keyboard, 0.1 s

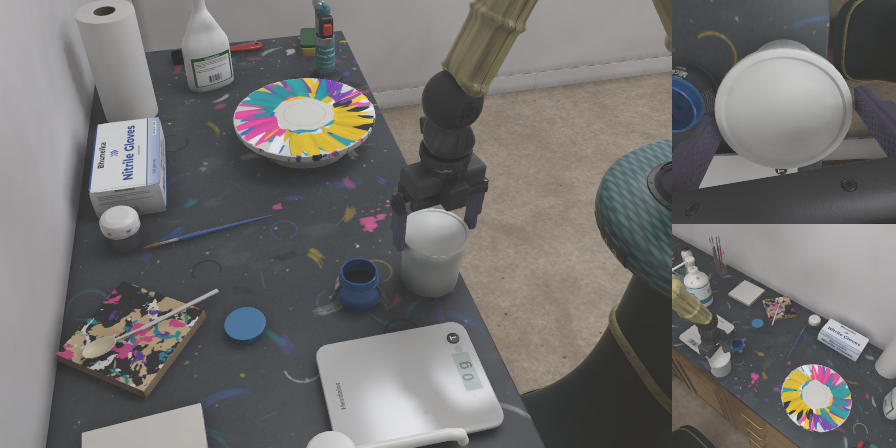R 140 639 670, 0 100 0, 93 0 38, 110. Camera 1622, -1 68 73, 100 1 0

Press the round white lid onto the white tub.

> r3
